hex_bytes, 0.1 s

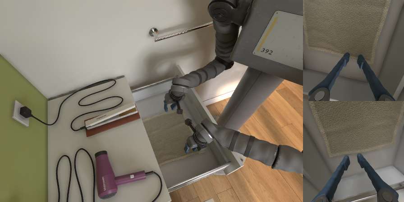R 48 857 513, -18 98 11, -94 -13 -33, 26. L 143 878 271, -15 99 2, 94 13 32, 26. Camera 1536, -6 83 55, 100 7 0

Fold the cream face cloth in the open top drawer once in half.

80F77484A83F7F77F5CAA7FE8578167C58057FCC94
